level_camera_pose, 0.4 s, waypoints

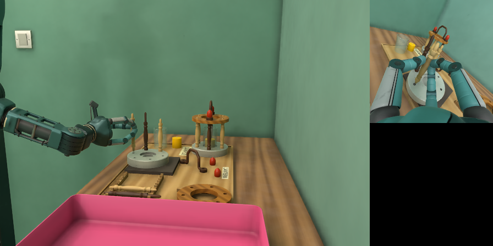R -172 250 1095, 79 5 61, 61 5 -79, 5, tips 0 -22 152, 4 2 149, -6 3 152. Base. Camera 387, 0 21 98, 100 -1 0
R457562524579505561561505421005t500500500i500500500m500500500 B500500500

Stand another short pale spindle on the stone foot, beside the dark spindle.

R457567524579505561560506421025t500528485i473484475m531482471
